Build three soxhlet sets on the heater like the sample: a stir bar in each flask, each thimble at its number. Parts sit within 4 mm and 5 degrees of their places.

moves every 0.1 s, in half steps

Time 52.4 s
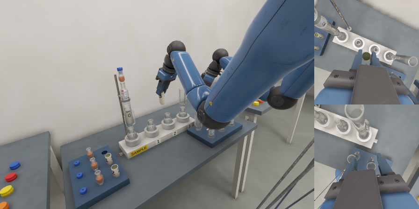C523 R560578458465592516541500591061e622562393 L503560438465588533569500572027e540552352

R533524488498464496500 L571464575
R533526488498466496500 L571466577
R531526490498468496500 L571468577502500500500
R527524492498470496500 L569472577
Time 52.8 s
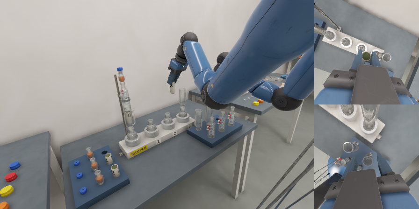C523 R567584456465594506516500599061e625564391 L519553455464587534569500573027e547543365

R521522493500478498500 L565478573
R514520495500486498500 L561484566502500500500
R508516497500492498500 L548490552
R504512498500496500500 L532498534
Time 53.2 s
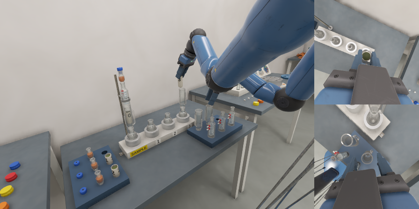C523 R570588455466594502506500600061e627564390 L531550469464587534569500573027e553532375

R500506498500498500500 L517504519
L509506509500500500500
hold
L500502500
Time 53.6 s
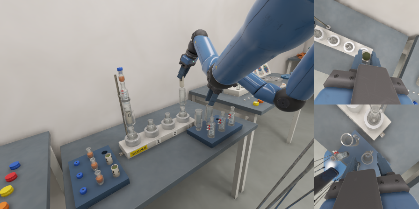C523 R570589455466594502505500600061e627564390 L533551471464587534569500573027e554530377

hold
hold
hold
R500516500 L500516500
R500530500 L502532500502500500500
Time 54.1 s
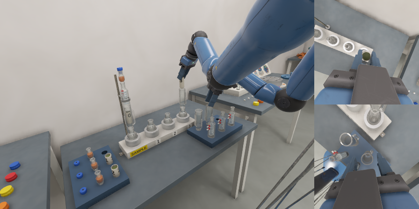C523 R570590455466594502505500600061e628564390 L533552471464587534569500573027e554530376

R502534500 L502544500
R502530500 L500546500
R500524498 L500544500
R500514498 L500536498
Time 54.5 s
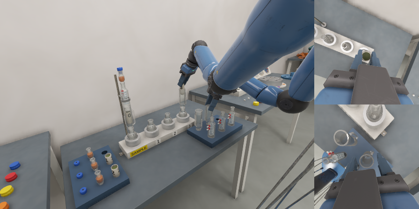C523 R570597455466594502505500600061e629565388 L533563471464586535569500573027e555534374

L500522498
R500500500 L500512500
L500506500
hold
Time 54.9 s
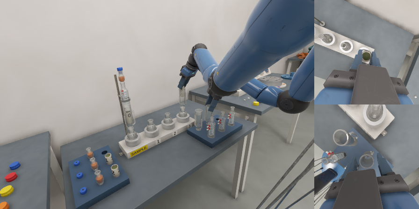C523 R570598455466594502506500600061e629565388 L533566471464586535569500573027e555535373

hold
hold
R500498500500500500472 L500498500500500502521
hold
R500500500 L500498500500500500500
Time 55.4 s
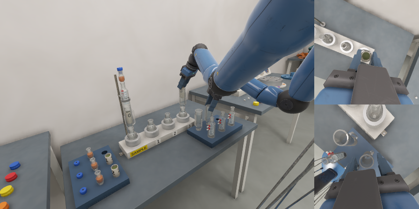C523 R570598455466594502506500600061e629565388 L533566471463586535569500573033e555535373

hold
L500500498
hold
L498494496
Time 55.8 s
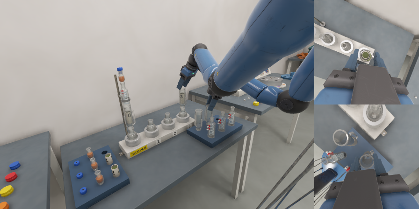C523 R570598455466594502506500600040e629565388 L533566471463586535569500573048e555535373

L493484491
R500490500500500500490 L480482477
R500474500 L461488455
R496458500500502500500 L446500436
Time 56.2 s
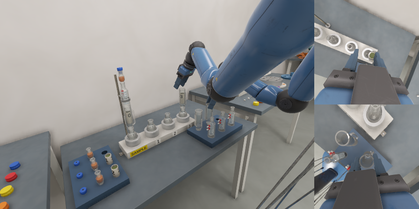C523 R570594455466594502506500600040e628565388 L527563464463586535569500573048e552539369

R492450499500508500500 L437508425
R482452501500516500500 L433512421
R470458504500524502500 L433518421
R463460507500532502500 L435524423
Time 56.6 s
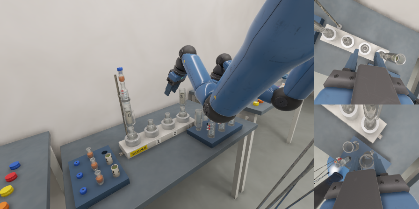C523 R565584456466594507521500598040e625564391 L512567446463586535569500573048e546550357

R461462507500534500500 L435528425
R460464505500534502500 L435530425
R460468503500536502500 L435532425
R458468503502536500500 L437536425
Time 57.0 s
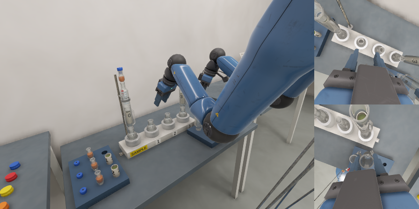C523 R556577457469594516547500589040e619561394 L497574430463586535569500573048e542558343

R458470501500534500500 L437538425
R458474497500534500500 L437538425
R456476495500534500500 L437538427
R454478495500536500500 L437538427
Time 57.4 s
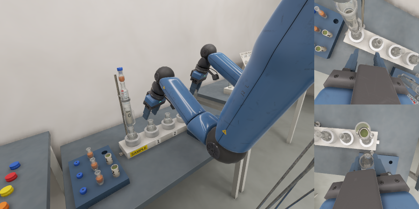C523 R546571456475594524568500573040e612558396 L483582413463586535569500573048e540563330

R454480493500536500500 L437538427
R453482491500534500500 L439538428
R452484493498534500500 L439540428
R450486494498534500500 L439540428
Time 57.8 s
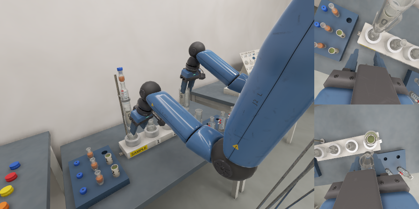C523 R535568455482594529586500552040e602554397 L469591397464586535569500573048e540565320

R448486494500536500500 L439540428
R448486494500536500500 L437540427
R446488496500534500500 L437542425
R446488498500534500500 L441538432
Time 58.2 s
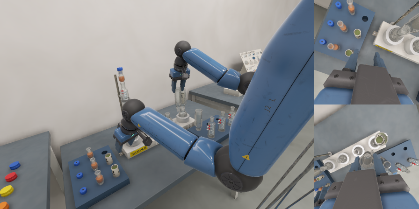C523 R523565454491594532596500527040e591547398 L455601381464586535569500573048e540566314

R444488500500536500500 L446538438
R448490500500534502500 L457534451
R452492501502530502500 L472526466
R462496501502524500500 L483520479
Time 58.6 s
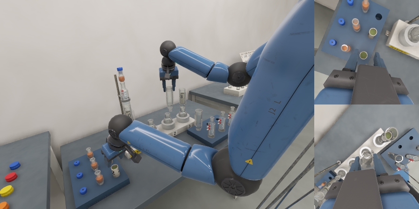C523 R512564454499594534600500502040e580537399 L447608371463586535569500573048e538566312

R472502500500516500500 L493514489
R484506499500510502500 L498508496
R492508499500506502500
R496506500
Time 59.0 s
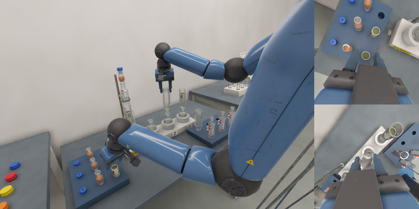C523 R509565454502594534600500494040e576532400 L446609370463586535569500573048e538566311

R500502500
hold
hold
L500498500
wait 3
R500510500500500498500 L500510500
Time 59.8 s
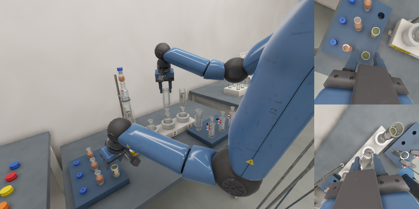C523 R509566454502594534600500495040e576532400 L446609370463586535569500573048e538566311

R500520498 L500522500
R500526498 L502524500
R500528500 L502520500498500498500
R500522500 L500516500
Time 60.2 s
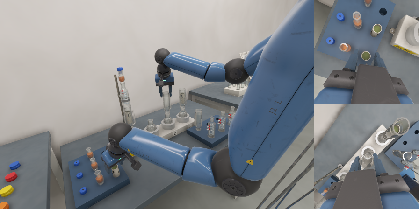C523 R508572454502594534600499495040e577533399 L446614370464587534569500573048e538566312

R500514500 L500510500500500500500
hold
hold
hold
R502502500500500500521 L500500500500500500478
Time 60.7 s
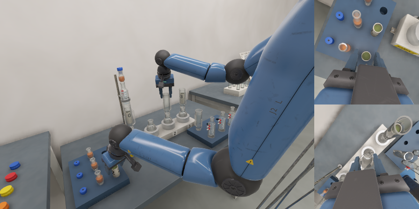C523 R508573454502594534600500495040e577533399 L447615370464587534569500573048e538566312

hold
hold
R500502500
hold
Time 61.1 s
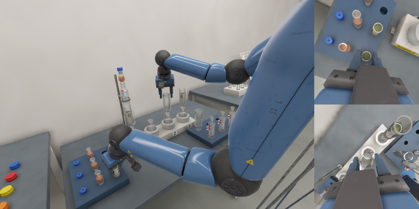C523 R509573454502594534600500495055e577534399 L446615370464587534569500573028e538566312

hold
R500494500
R500478500
R500464498 L500496500
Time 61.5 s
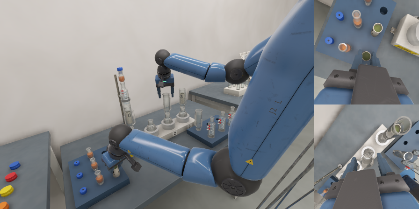C523 R508571454502594534600500495061e577533399 L446615370464587534569500573027e538566312

R504460498500498500500 L500480498
R506466498502492500500 L502464500
R514476495502482500500 L504456504
R521486491502474500500 L509450513
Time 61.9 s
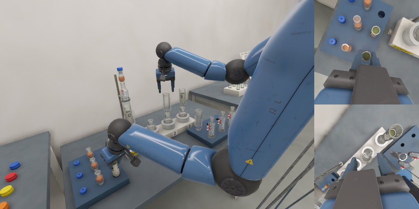C523 R510564453499594535600500502061e578534399 L447609370464587534569500573027e538566312

R525494494502468500500 L524446532
R527500492502464500500 L537442551
R529502492502464500500 L546440561
R529504492504464500500 L549440568
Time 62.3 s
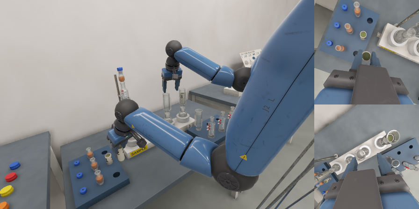C523 R515563452491593535597500525061e585543397 L453598379464587534568500573027e538566315

R527506490504462500500 L551442570
R527510492502462500500 L551442572502500500500
R526512494502464500500 L551442570
R527514492502464502500 L551442570
